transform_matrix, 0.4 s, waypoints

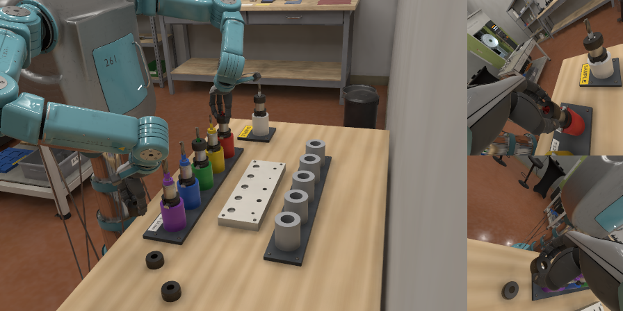R 307 -320 156, 1 0 -100, -84 55 -1, 33, tips 16 23 124, 24 71 125, 6 72 125. L 323 205 152, 0 0 -100, 75 -66 0, 36, tips 16 -20 124, 24 -72 126, 5 -71 125. Base. Camera 805 -1008 702, -31 83 -47, 95 32 -6
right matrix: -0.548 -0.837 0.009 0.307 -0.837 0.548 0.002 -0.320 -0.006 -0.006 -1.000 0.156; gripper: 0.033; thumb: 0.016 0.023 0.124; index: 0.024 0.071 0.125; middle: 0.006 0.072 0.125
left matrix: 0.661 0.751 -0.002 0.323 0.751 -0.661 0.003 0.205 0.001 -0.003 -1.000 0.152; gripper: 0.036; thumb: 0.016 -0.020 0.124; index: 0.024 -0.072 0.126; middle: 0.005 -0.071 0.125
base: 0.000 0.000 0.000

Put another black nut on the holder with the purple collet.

right matrix: 0.098 -0.995 0.004 0.315 -0.995 -0.098 0.004 -0.257 -0.003 -0.004 -1.000 0.218; gripper: 0.019; thumb: 0.018 0.052 0.114; index: 0.022 0.055 0.121; middle: 0.006 0.057 0.120
left matrix: 0.001 1.000 0.000 0.323 1.000 -0.001 0.002 0.206 0.002 0.000 -1.000 0.151; gripper: 0.047; thumb: 0.015 -0.013 0.124; index: 0.024 -0.079 0.125; middle: 0.005 -0.079 0.125
base: 0.000 -0.001 0.000
